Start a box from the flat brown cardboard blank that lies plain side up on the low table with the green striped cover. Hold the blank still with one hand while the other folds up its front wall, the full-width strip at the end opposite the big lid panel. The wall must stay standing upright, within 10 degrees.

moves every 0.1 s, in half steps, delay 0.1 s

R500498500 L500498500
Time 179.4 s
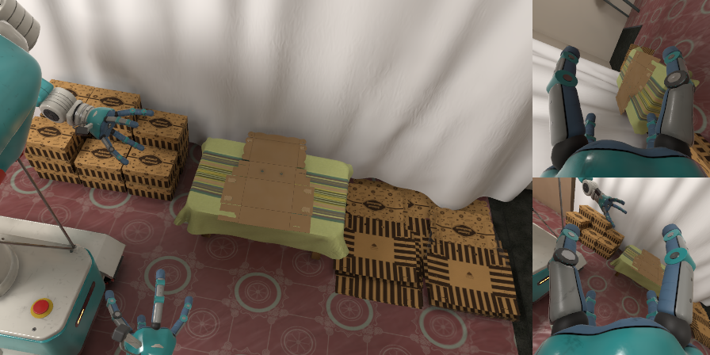C551 R464702337483515597593535511126t500427623i572500623m500572623r428500623e402700271 L437716453594518472468530410126t500573623i573500623m500427623r427500623e331660477

Le505498510
Le513492525
Le518484537
Le524486540
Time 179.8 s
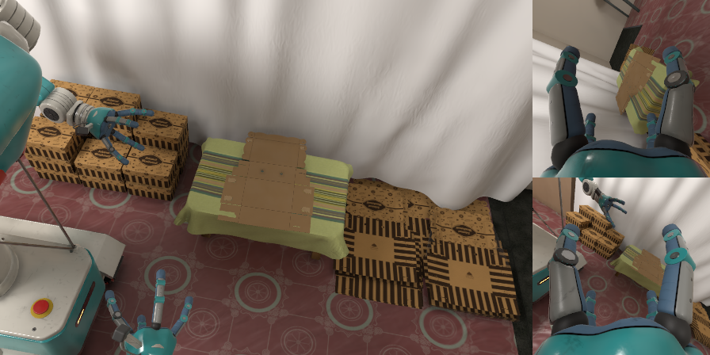C551 R464701337483515597593535511126t500427623i572500623m500572623r428500623e402700271 L437716452594518472468530410126t500573623i573500623m500427623r427500623e332659480

Le527488539
Le532488542
L498496499e540486546
Le546482551
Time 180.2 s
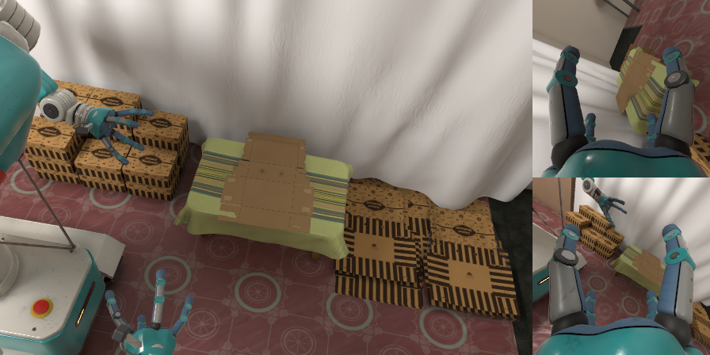C551 R464702337483515597593535511126t500427623i572500623m500572623r428500623e402700271 L437716452594518472468530410126t500573623i573500623m500427623r427500623e338656489

Le548484548
L499498502e555486546
Le564484548
L504502495496496499500t500492500i491500500m500509500r509500500e552504529
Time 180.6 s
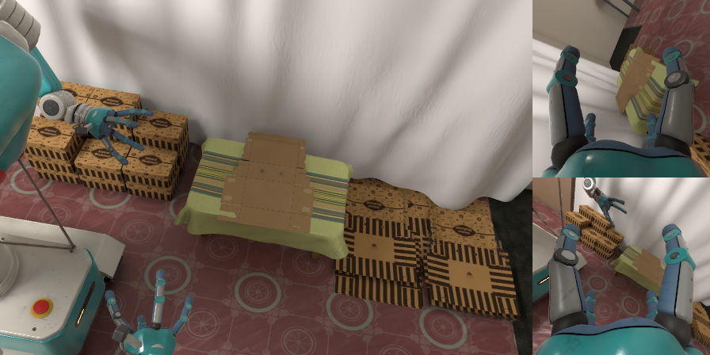C551 R464701337483515597593535511126t500427623i572500623m500572623r428500623e402700271 L437716452594518472468530410126t500573623i573500623m500427623r427500623e349653499

L512510486490490499500t500488500i488500500m500512500r512500500e515530498
L518516479486484498500t500489500i489500500m500511500r511500500
L522522472481480497500t500491499i490500499m500510499r510500499
L526526467477476496500t500494500i489500500m500511500r511500500
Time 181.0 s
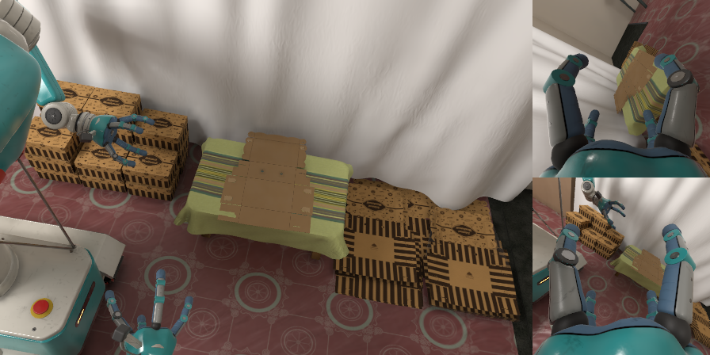C551 R464702337483515597593535511126t500427623i572500623m500572623r428500623e402699272 L440719449597515480477523406109t500561623i561500623m500439623r439500623e354658500

L532526464476474495500t500495500i489500500m500511500r511500500
L531530461476474497500t500495500i488500500m500512500r512500500
L531530461474474496500t500494500i488500500m500512500r512500500
L531530461474474496500t500492500i488500500m500512500r512500500
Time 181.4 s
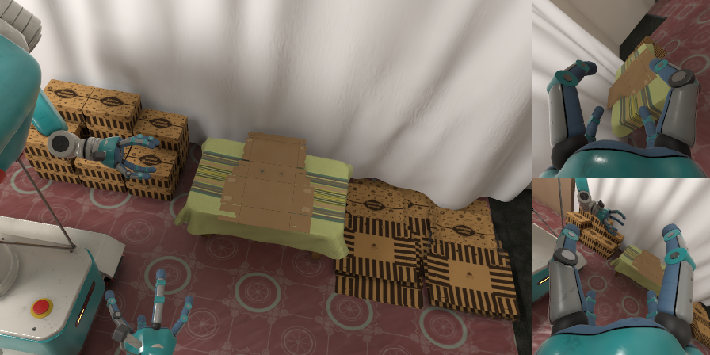C551 R464702337483515597593535511126t500427623i572500623m500572623r428500623e402699272 L447725442599510497496505400089t500554623i548500623m500452623r452500623e351676486

L533530462474472496500t500491500i488500500m500512500r512500500
L533530462474472496500t500491500i488500500m500512500r512500500
L534532464474474496500t500492500i488500500m500512500r512500500
L533532465476474497500t500489500i495500500m500505500r505500500
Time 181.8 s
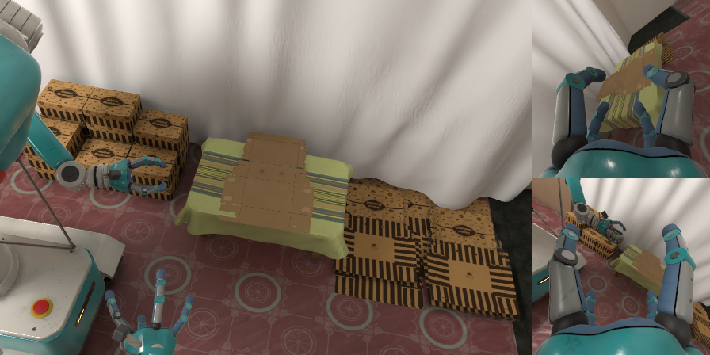C551 R464702337483515597593535511126t500427623i572500623m500572623r428500623e402699272 L454733434598507516517485403065t500544623i535500623m500465623r465500623e353691469

L535532467476472497500t500488500i494500500m500506500r506500500
L536530468474472496500t500488500
L538530469474474496500t500497499i493500498m500507498r507500498
L539532471474474496500t500487495i478500491m500522491r522500491
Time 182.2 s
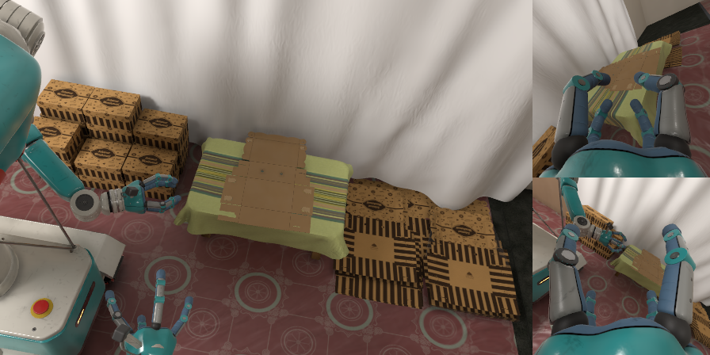C551 R464702337483515597593535511126t500427623i572500623m500572623r428500623e402699272 L462740427593509534535467413045t500531623i528500623m500472623r472500623e361701451

L539532473474472496500t500498499i497500499m500503499r503500499
L541532475474472496500t500489497i488500496m500512496r512500496
L542532476474472496500t500502502i511500504m500489504r489500504
L544530480474472496500t500502502i509500503m500491503r491500503e570514444
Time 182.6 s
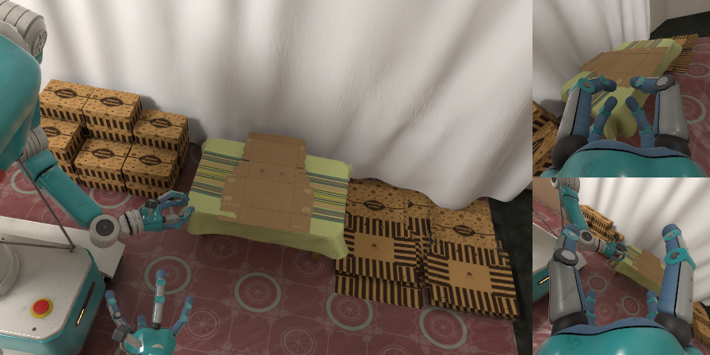C551 R464702337483515597593535511126t500427623i572500623m500572623r428500623e402699272 L470748421585514551551450430026t500523621i516500620m500484620r484500620e372706435

L546530484474474496500e575510457
L547528488476476497500e577504464
L542524492479476497500e575500472
L535520496481480497500e564498479
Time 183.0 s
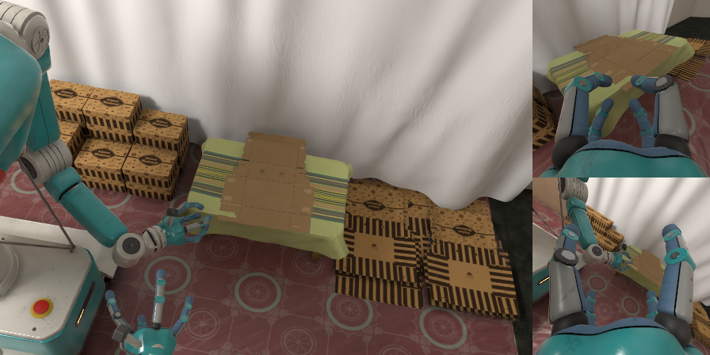C551 R464701337483515597593535511126t500427623i572500623m500572623r428500623e402700271 L480755418574522563561437452039t500526623i526500623m500474623r474500623e389708425

L527514500486486498500e546496481
L517506499490492499500e526496488
Le511500494
hold
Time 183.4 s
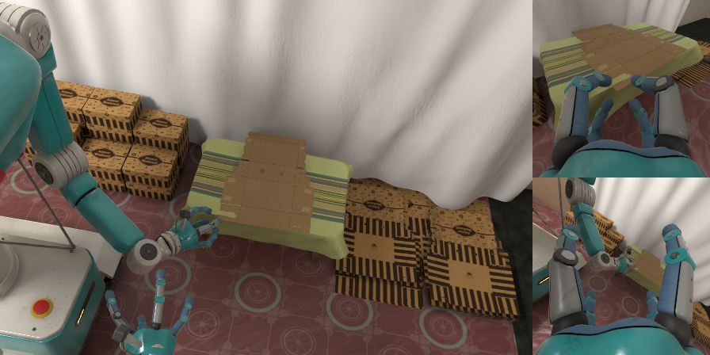C551 R464702337483515597593535511126t500427623i572500623m500572623r428500623e402699272 L485758418568527568564432464040t500527623i526500623m500474623r474500623e399708421

L500496500500500500500
hold
L502500504
L507508514
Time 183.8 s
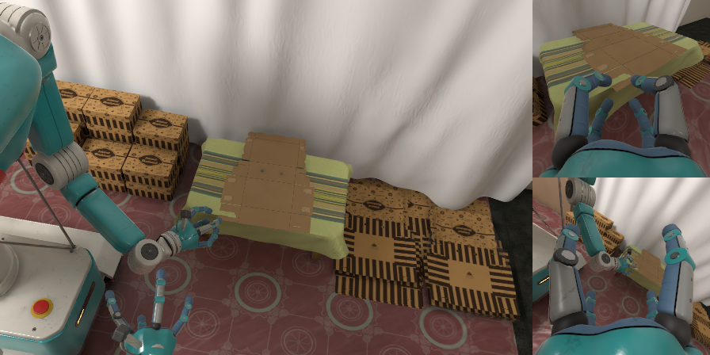C551 R464702337483515597593535511126t500427623i572500623m500572623r428500623e402699272 L485758418568528568564432464040t500527623i526500623m500474623r474500623e399708421

L511510521
L515506519500498500500
L519502514500496500500
L522498506500496500500
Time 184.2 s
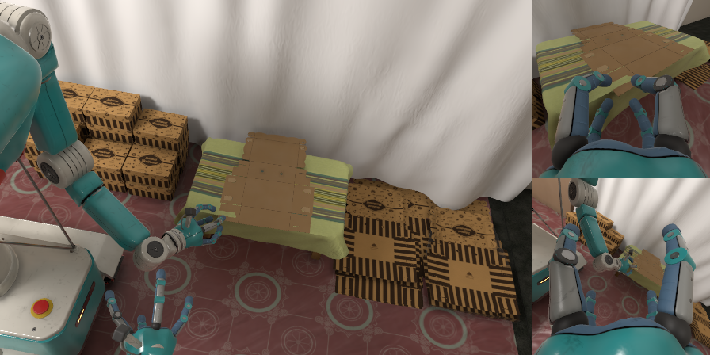C551 R464702337483515597593535511126t500427623i572500623m500572623r428500623e402699272 L488761422567527569564432465040t500527623i526500623m500474623r474500623e402708422

L524498497
L526496488500498500500
L527496484500496500500
L530496481
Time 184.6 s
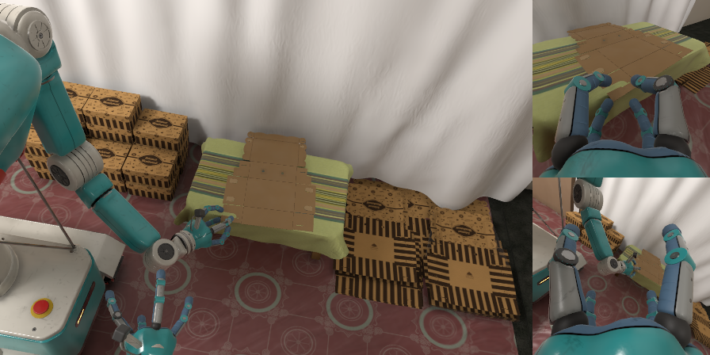C551 R464702337483515597593535511126t500427623i572500623m500572623r428500623e402699272 L494761421565527570565432466040t500527623i526500623m500473623r474500623e408706420

L531498480500498500500
L533498478500496500500
L530498478
L526496483500498500500
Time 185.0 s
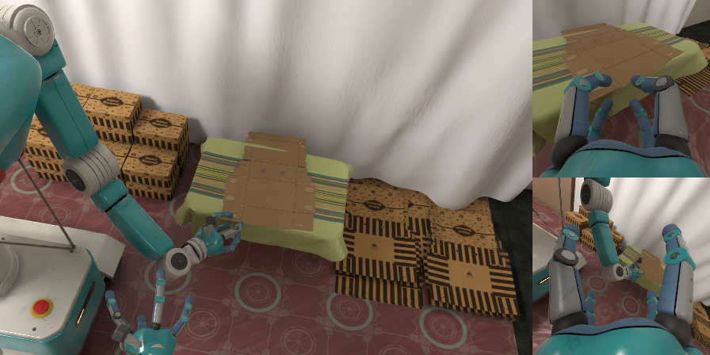C551 R464702337483515597593535511126t500427623i572500623m500572623r428500623e402699272 L501761416564527572566432467040t500527623i526500623m500473623r474500623e419702413

L515500489500498500500
L503504497
L496510505
L499512510
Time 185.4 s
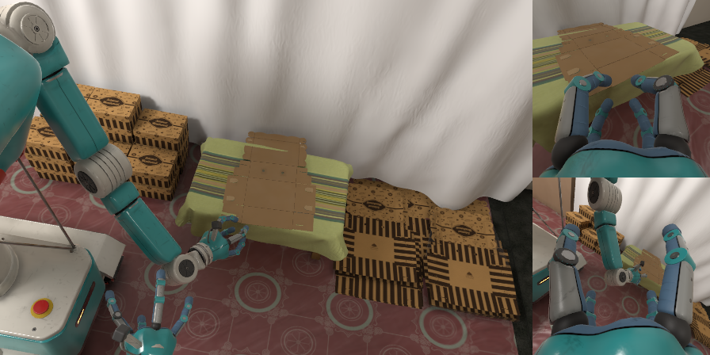C551 R464702337483515597593535511126t500427623i572500623m500572623r428500623e402699272 L503762415563527573566432468040t500527623i526500623m500473623r474500623e428697408

L509508514
L515500519
L514496518
hold
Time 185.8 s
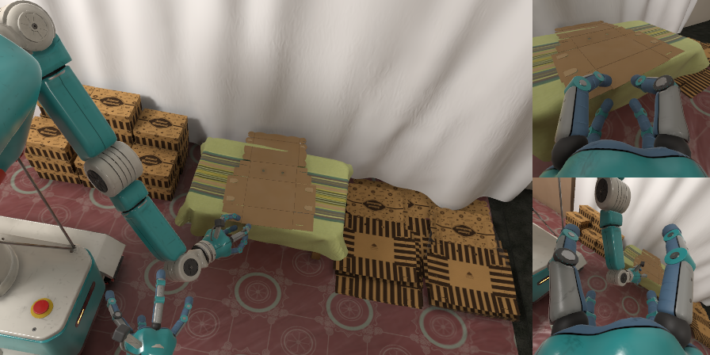C551 R464702337483515597593535511126t500427623i572500623m500572623r428500623e402699272 L505764418563527573566432468040t500527623i526500623m500473623r474500623e435692406

hold
hold
hold
L485498508503492505500t500496500i496500500m500504500r504500500e490510505
L470500516508484512500t500492500i492500500m500508500r508500500
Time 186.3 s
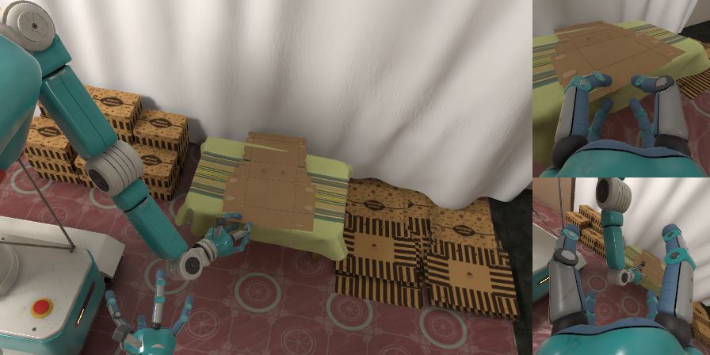C551 R464702337483515597593535511126t500427623i572500623m500572623r428500623e402699272 L505764419562527573567433469040t500527623i526500623m500473623r474500623e436692407

L464502517507484514500t500492497i488500496m500512496r512500496e479516508
L467498516505488512500t500498500i498500500m500502500r502500500e466524515
L474498514505492510500t500496501i496500501m500504501r504500501e471520515
L485496508503494505500t500491497i488500495m500512495r512500495e486510507
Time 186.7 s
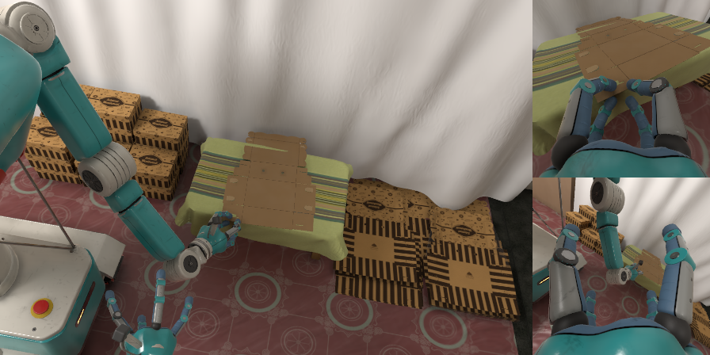C551 R464701337483515597593535511126t500427623i572500623m500572623r428500623e402699272 L498765422551529581576441473025t500520622i518500622m500481622r482500622e431696409

L492496506t500499501i499500501m500501501r501500501e492506503
L496492505501498498500t500494497i491500496m500508496r509500496e495504503
L497486503501494498500t500488493i483500490m500517490r517500490
L500480503501490498500t500482489i476500484m500524484r524500484
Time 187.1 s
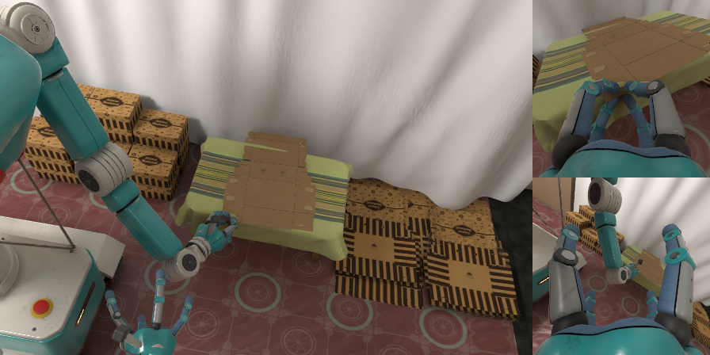C551 R464702337483515597593535511126t500427623i572500623m500572623r428500623e402700272 L496764424549529583578443474012t500514621i512500620m500488620r488500620e428697410

L503474503501488498500t500506503i508500504m500492504r492500504
L503476505503486500500t500511506i512500506m500488506r488500506
L505480504501488498500t500512507i514500507m500487507r486500507
L503484503500492500500t500505503i507500503m500492504r493500503
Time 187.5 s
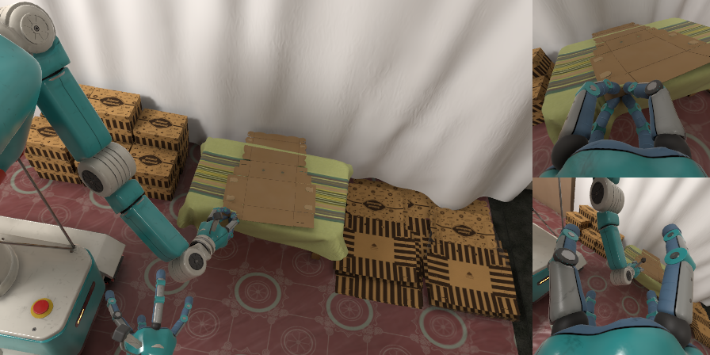C551 R464702337483515597593535511126t500427623i572500623m500572623r428500623e402700272 L497760424541527587579442481017t500515622i514500622m500486622r487500622e430696409

L499490502t500499500i501500500m500499500r498500500
L499494502t500498499i498500499m500502499r501500500
Lr501500500
Lr501500500
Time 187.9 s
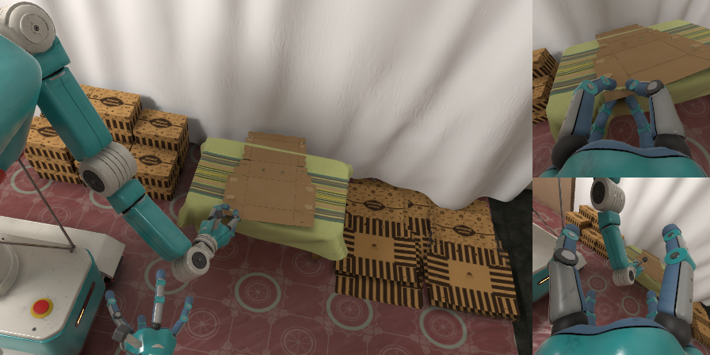C551 R464702337483515597593535511126t500427623i572500623m500572623r428500623e402700272 L497758425538528588580443483022t500517624i518500624m500482624r482500623e431696409

hold
hold
L499494502
hold
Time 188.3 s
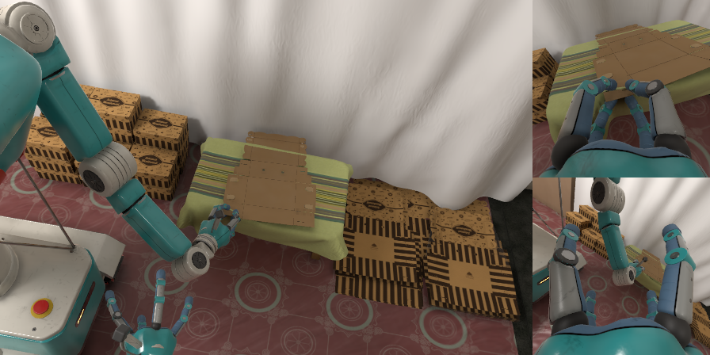C551 R464702337483515597593535511126t500427623i572500623m500572623r428500623e402700271 L497758425539528588580443483021t500517624i517500623m500483624r483500623e431696409

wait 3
Lt500497500i498500500m500503500r502500500
Lt500494500i494500500m500506500r506500500
hold
Lt500494500i494500500m500506500r506500500
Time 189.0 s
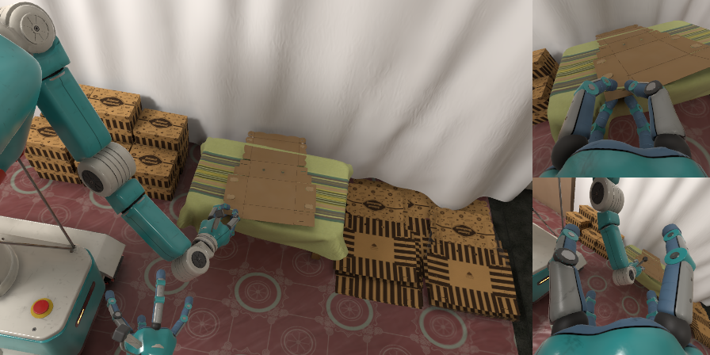C551 R464702337483515597593535511126t500427623i572500623m500572623r428500623e402700271 L497758425539528588580443483017t500514624i516500624m500484624r485500624e430696409

Lt500494499i494500499m500507499r506500499
Lt500494499i494500499m500507499r506500499
Lt500494499i494500499m500507499r506500499
Lt500500499i495500500m500501500r501500500
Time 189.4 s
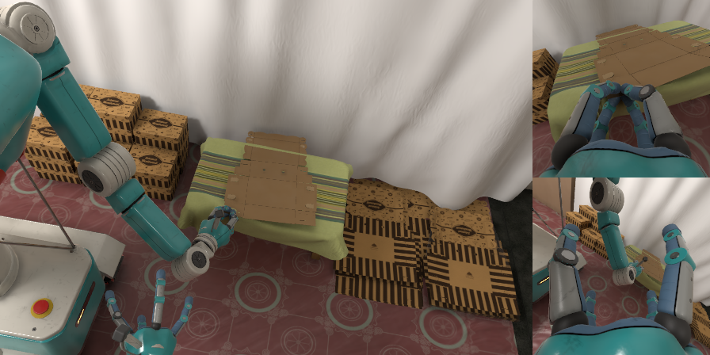C551 R464702337483515597593535511126t500427623i572500623m500572623r428500623e402700272 L497758425539528588580443483004t500508623i509500623m500491624r491500623e430696409

Lt500498499i496500499m500504498r503500499
Lt500488493i484500490m500518489r517500490
Lt500479486i473500478m500529478r528500478
Lt500476482i468500471m500533471r533500471
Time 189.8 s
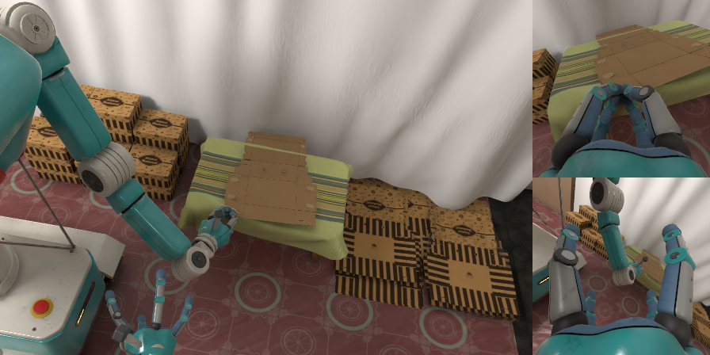C551 R464702337483515597593535511126t500427623i572500623m500572623r428500623e402700272 L497758425539528588580443483000t500507623i507500623m500493623r493500623e430696409

Lr531500473
Li470500474m500531473
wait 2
L498498499
L500498497497500495500
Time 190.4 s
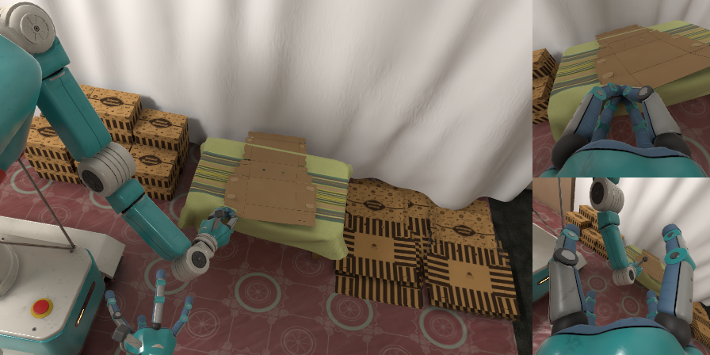C551 R464702337483515597593535511126t500427623i572500623m500572623r428500623e402700272 L497758425539528588580443483000t500506622i506500623m500494623r494500622e430696409

L501498493495500488500
L506500490492502482500
L515500486487504478500
L519500487486506477500
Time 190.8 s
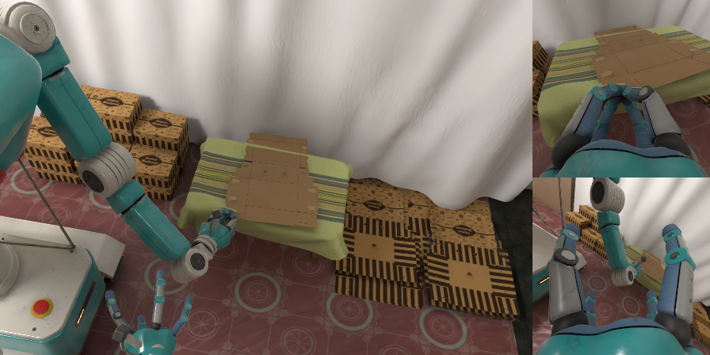C551 R464702337483515597593535511126t500427623i572500623m500572623r428500623e402700272 L498759423542528586574434485000t500506622i506500623m500494623r494500622e431696408

L523498486484508478500
L529496485488510484500
L532496485491512489500
L533494487492514493500
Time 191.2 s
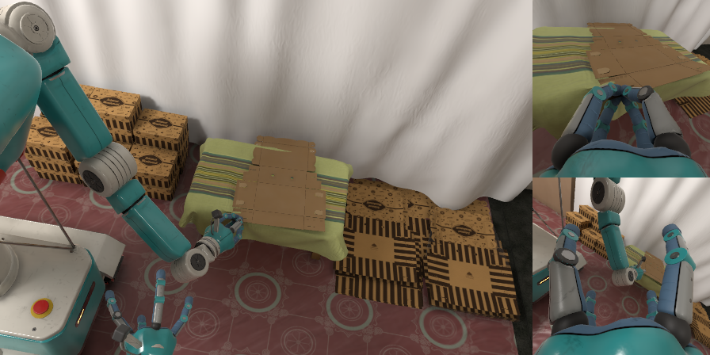C551 R464702337483515597593535511126t500427623i572500623m500572623r428500623e402700271 L504759420551530581563423488000t500505622i506500623m500494623r494500622e431696408

L530494490493514499500
L525494490496512502500
L518494492499508502500
L511494494500504500500
